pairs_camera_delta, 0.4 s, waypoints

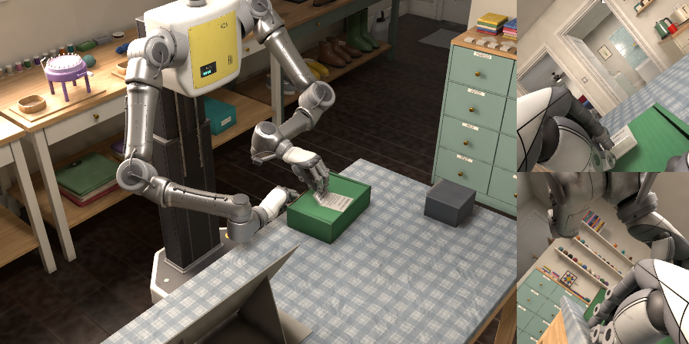R 109 100 1953, 62 21 76, 43 -90 -10, 0, tips 18 44 134, 25 55 135, 6 53 135, -11 55 131. L 182 51 1870, 48 85 23, -66 17 73, 0, tips 18 -47 134, 24 -62 135, 6 -61 135, -12 -56 131. Base. Camera 2059, -4 -84 -55

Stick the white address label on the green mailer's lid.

R: position x=-1 y=+0 z=-1 rotation rx=+0.2 ry=-0.1 rz=+0.4 thumb thumb_x=+0 thumb_y=+3 thumb_z=-1 index index_x=-1 index_y=-3 index_z=-1 middle middle_x=+0 middle_y=+0 middle_z=-1 ring ring_x=+0 ring_y=+0 ring_z=+0 | L: position x=+14 y=+13 z=-6 rotation rx=+15.3 ry=-15.6 rz=+20.7 grip=+23 thumb thumb_x=-3 thumb_y=+18 thumb_z=-1 index index_x=+1 index_y=-11 index_z=+0 middle middle_x=+0 middle_y=-12 middle_z=+0 ring ring_x=+0 ring_y=-9 ring_z=+0 | base forward=+0 left=+0 turn_left=+0.0
